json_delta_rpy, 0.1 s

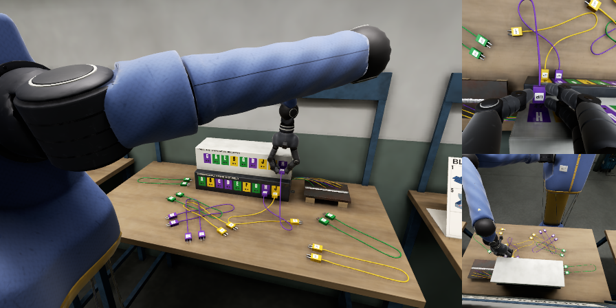R 826 -478 169, 2 4 -100, 1 100 4, 19, tips 0 -21 176, 15 21 178, -15 21 178. Base. Camera -222 -562 667, 88 27 -38, 29 -96 -2

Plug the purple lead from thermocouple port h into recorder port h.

{"arm": {"position": {"x": 2.2, "y": 0.2, "z": 0.1}, "grip": 0.03, "thumb": {"thumb_x": 0.0, "thumb_y": -2.3, "thumb_z": 1.2}, "index": {"index_x": 0.0, "index_y": 1.5, "index_z": 1.0}, "middle": {"middle_x": 0.0, "middle_y": 1.6, "middle_z": 0.6}}}
